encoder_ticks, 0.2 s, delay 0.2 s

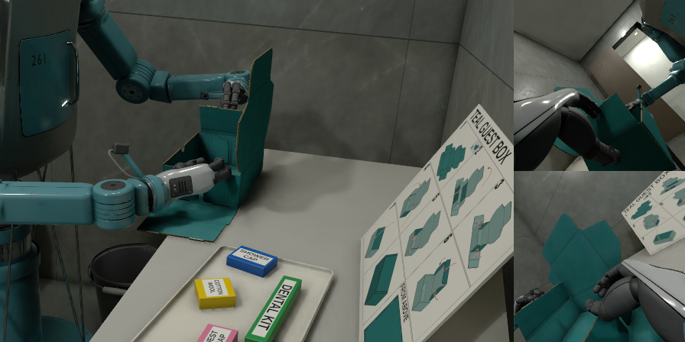R joints 10 13 -11 94 104 -39 -10, 493 -58 74, 4 100 -7, 98 -3 18, 17, tips 22 34 123, 21 67 125, 6 67 125. L joints 27 29 -7 84 117 -77 -75, 481 163 105, 8 -78 -62, -17 60 -78, 73, tips 15 -3 125, 20 -92 125, 4 -90 125. Torso joints 269. Camera 746 -1101 456, -14 93 -34, 98 17 7
2166,2193,1918,3112,3235,1601,1930,17,22,34,123,21,67,125,6,67,125,2352,2380,1963,3009,3378,1171,1191,73,15,-3,125,20,-92,125,4,-90,125,269

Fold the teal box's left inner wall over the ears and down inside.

2160,2184,1923,3093,3245,1591,1913,25,15,27,124,21,67,125,4,67,125,2441,2336,1911,2882,3374,1083,1104,74,15,-3,125,21,-92,125,4,-90,125,268
